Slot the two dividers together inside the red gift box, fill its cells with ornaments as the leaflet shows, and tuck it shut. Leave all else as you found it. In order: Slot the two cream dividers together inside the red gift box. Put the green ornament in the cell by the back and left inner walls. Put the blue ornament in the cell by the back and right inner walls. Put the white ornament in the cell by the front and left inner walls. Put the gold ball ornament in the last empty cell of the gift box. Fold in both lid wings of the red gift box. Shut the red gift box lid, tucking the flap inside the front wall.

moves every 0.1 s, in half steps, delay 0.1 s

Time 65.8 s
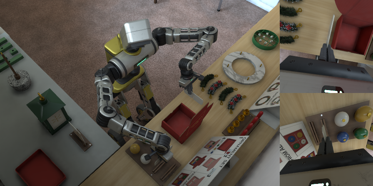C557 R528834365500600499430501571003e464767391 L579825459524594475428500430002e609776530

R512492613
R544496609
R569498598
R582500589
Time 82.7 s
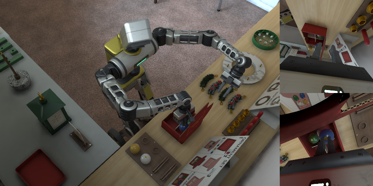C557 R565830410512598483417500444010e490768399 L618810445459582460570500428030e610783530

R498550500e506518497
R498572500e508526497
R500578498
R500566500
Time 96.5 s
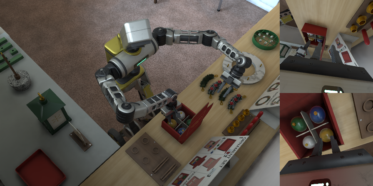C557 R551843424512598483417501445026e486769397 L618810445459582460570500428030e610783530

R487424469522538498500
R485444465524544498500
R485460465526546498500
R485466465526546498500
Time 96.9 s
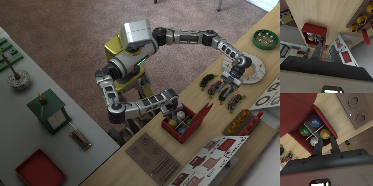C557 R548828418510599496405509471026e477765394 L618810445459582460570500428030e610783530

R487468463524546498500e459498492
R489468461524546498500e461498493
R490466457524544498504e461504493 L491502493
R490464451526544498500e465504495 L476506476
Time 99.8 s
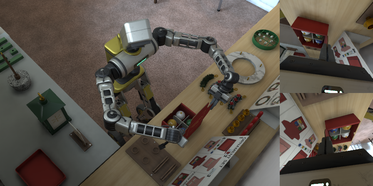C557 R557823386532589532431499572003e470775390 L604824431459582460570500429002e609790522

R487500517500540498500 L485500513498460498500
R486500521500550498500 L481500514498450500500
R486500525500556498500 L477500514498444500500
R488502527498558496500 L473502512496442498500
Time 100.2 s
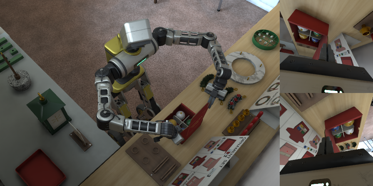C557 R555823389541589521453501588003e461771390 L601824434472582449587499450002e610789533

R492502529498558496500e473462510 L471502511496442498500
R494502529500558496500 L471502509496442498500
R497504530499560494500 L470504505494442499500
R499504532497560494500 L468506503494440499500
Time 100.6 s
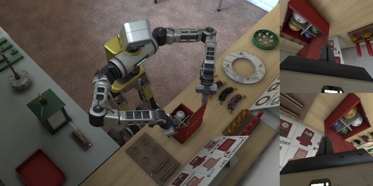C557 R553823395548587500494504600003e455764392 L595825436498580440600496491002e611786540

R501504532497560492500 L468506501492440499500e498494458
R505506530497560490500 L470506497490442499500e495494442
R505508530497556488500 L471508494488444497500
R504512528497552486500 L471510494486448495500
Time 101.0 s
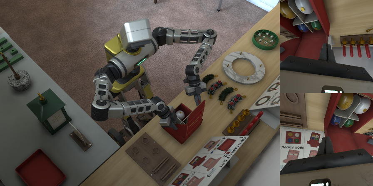C557 R553824402549584476538505593003e460756395 L588826436526575440594495535002e610785532

R504514528492548483500 L474514496481452494500
R502516526490544479500 L474516498477458492500
R500520524486532475500e559506509 L478520502475468488500
R496522518484522475500e555514507 L480522504475478484500e480518454
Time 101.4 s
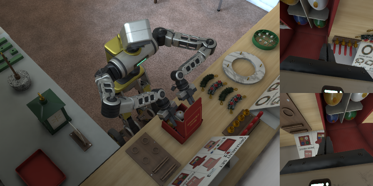C557 R553826408548575454568502573003e472756397 L582828435551565443575499566002e607789516

R491526517480512476500e551524504 L485526507474490480500e483502461
R489528513478504476500e547532504 L485526509474498478500e482478459
R489526511476498480500 L487526511478502480500e469434442
R491522507479496486500 L491524509484504481500e451402426
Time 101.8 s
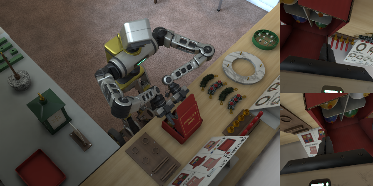C557 R551831411556556439575497566003e483760398 L579833437565544438569502573002e603790507

R494518503483494489500 L497520508488506483500e444414431
R496514502485494493500 L501514506493506487500e445438445
R498508502 L502508504e467466471
L502504502500500498500
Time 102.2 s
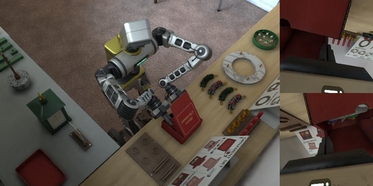C557 R550835413563541434572499569003e490766399 L578837438567528431572500570002e592773492

L500502500
L500502500
R500502498500500502518
hold
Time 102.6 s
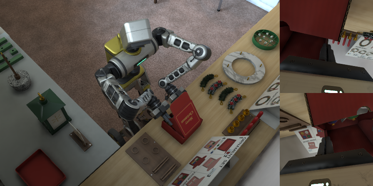C557 R550836413564540434572500569003e490767400 L578837439567527431572500570002e591772491

hold
hold
R498500502502500502500
R483506518511500509500
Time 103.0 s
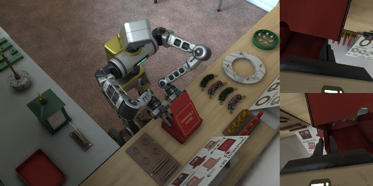C557 R550836413563541434572500569021e490767400 L578837439567527431572500570002e591772491

R464512529520500518500
R446510507529500528500
R436504476533498533540e375466469
R444488457531488535540e341476472
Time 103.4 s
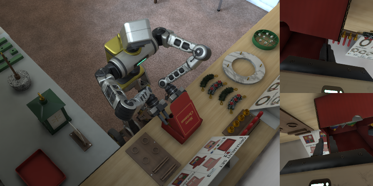C557 R543838416557556440572501569021e483764397 L578837439567527431572500570002e591772491

R462472455523476536527e346492483
R487458467511464529500e385494498
R508450479500454524500
R517448484496450522500
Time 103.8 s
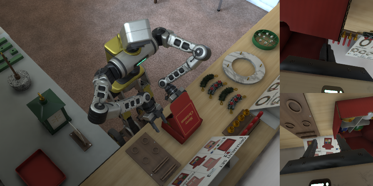C557 R534832407548578459559505580064e453761393 L578837439567527431572500570002e591772491

R519446486496450520500
R517446486496450520500
R515446487496448520500
R515448487496448520500
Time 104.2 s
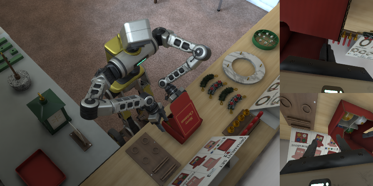C557 R538822404548583473530514594064e446755396 L578837439567527431572500570002e591772491

R517448488496450520500
R519450492494450521500
R522452498494448521500e537482505
R531456507496448520500
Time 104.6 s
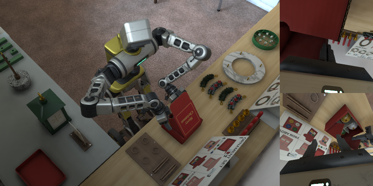C557 R542809401542590488486519597064e448753397 L578837439567527431572500570002e591772491

R542460522496450520500
R560474547496452518500
R572484568495456516500
R565498581497464514500
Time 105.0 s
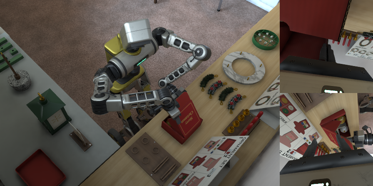C557 R551801407530595499449517584064e463749399 L578837439567527431572500570002e591772491

R547514580497472510500e575488528
R512534563499484506500
R484548542
R478564522
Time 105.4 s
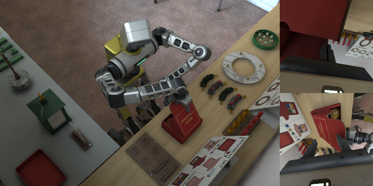C557 R560803423522598502431514571064e478747404 L578837439567527431572500570002e591772491

R489572509
R500562498
R507548491
R515542483
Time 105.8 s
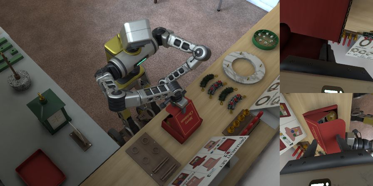C557 R558816426522598503431513571064e478751401 L578837439567526431572500570002e591772491

R518534478
R505512492
R489486509
R480474520e481476508
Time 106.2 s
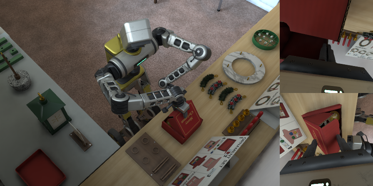C557 R560822423521598503431513571064e481754401 L578837439567527431571500570002e591772491

R480476522 L498500500500500500518
R487486513
hold
hold
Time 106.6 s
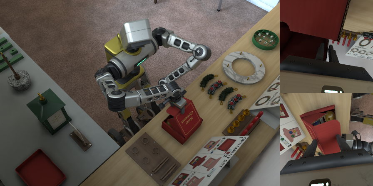C557 R556817427522598503431514571064e477750402 L578837439568527431571499570016e591772491

L498502502500500502500
L484508519509500511500
L473514538520500520500
L503510562531500527500e540462565
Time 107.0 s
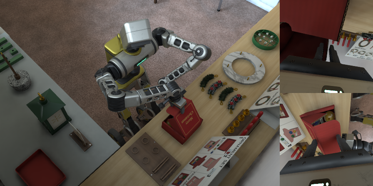C557 R556817427522598503431513571064e477750402 L576838440566531432571500570020e591772492

L546506572537500533500e561436623
L573500556538502539500
L578498523534506545500e552466676
R500500500 L574494479528508548500e538506637
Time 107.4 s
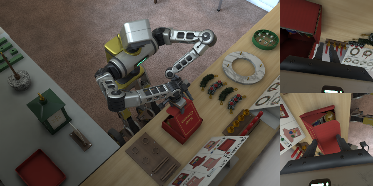C557 R556817427522598503431513571064e477750402 L581840452557557442572499570020e601761515

L569492442524510550500e525532574
L564492424520512550500e516542521
L555492421518512551530e512552481
L535500419520512550500e503548440
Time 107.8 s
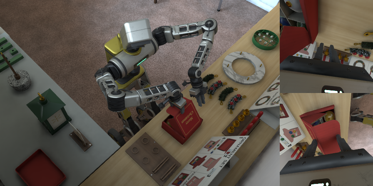C557 R556817427522598503431513571064e477750402 L599838444524586454574515566020e607766533

L511508417520512548500
L487514415518510543500
L469522418515510539500
L455528420513508535500
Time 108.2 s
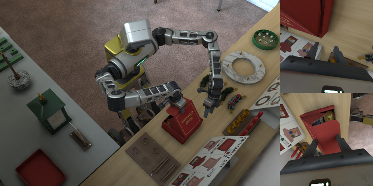C557 R556817427522598503431513571064e477750402 L603839426489594466570531564050e606776516

L439536417511506529500
L425540422508504521500
L430536452
L446526483
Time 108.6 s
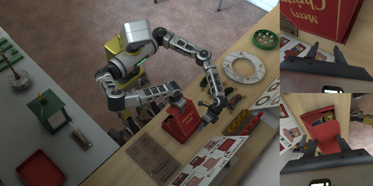C557 R556817427522598503431513571064e477750402 L590846409465591476565542563050e594787492

L474514498
L492504501
hold
hold
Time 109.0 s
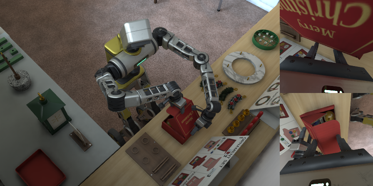C557 R556817427522598503431513571064e477750402 L582850406465591475565542563050e593789491

R504522496
R505542490500498498500
R507554487
R509552489
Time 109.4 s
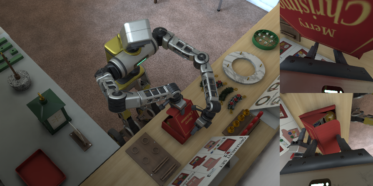C557 R557821426522598503431514571065e478752401 L582849406465591475565542563050e593789491

R509548491
R507542493
R504534496
R500526498
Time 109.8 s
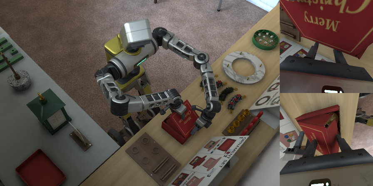C557 R558831425522597503430514571065e481757399 L582849406466591475565542563050e593789491

R498522502
R496520502
R494520505500500502500
R495520506
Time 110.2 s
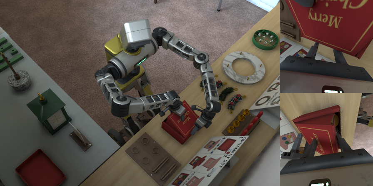C557 R558834425523597502430515570065e481758399 L582849406466591475565542563050e593789491

R493518507502500504500
R491516509504500504519
R491520511509500507500
R491522509511500509500e508512497
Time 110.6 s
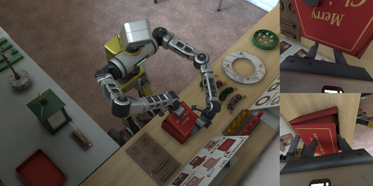C557 R556838426522598503430513570080e482759399 L582850406465591475565542563050e593789491

R493524509511500511500
R495524506511500511500
R496522504509500509500
R498518502505500506500
